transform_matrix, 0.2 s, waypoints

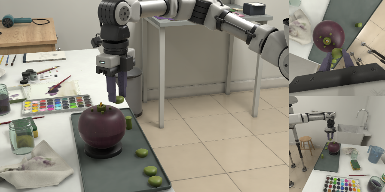R 747 24 173, 0 0 -100, -58 -82 0, 34. Camera 694 1032 568, -2 -93 -37, -100 2 -1
matrix: 0.816 -0.578 -0.003 0.747 -0.578 -0.816 0.004 0.024 -0.005 -0.001 -1.000 0.173; gripper: 0.034

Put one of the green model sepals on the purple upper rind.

matrix: 0.819 -0.574 0.004 0.799 -0.574 -0.819 0.002 -0.014 0.002 -0.003 -1.000 0.169; gripper: 0.028
